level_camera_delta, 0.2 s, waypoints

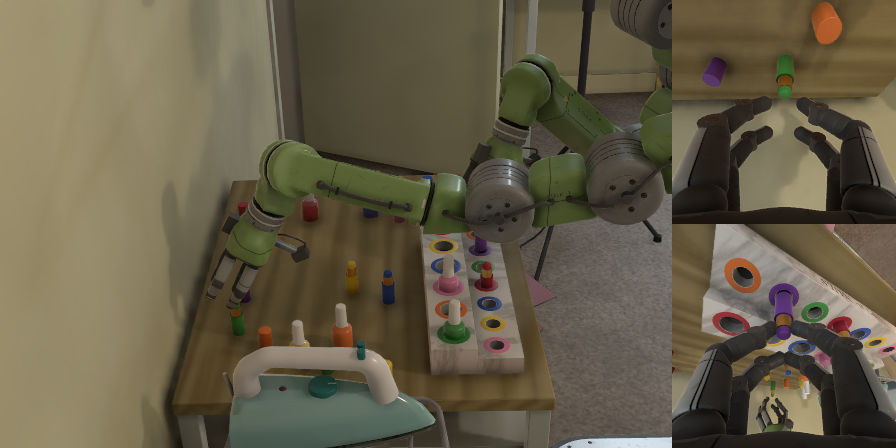R 195 848 1400, -37 91 -21, 49 0 -87, 10, tips 18 -13 146, 18 13 146, -18 6 144, -18 -5 144. L -224 859 1239, -49 87 5, -10 0 -99, 25, tips 18 20 147, 18 -21 147, -18 -20 146, -18 20 146. Base. Camera 946, -3 52 86, 100 5 0

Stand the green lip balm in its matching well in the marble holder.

R498502500500500500490t500516493i500478490m500486493r500515492 L500505500500501500499t500499500i500500500m500500500r500499500 B500500500
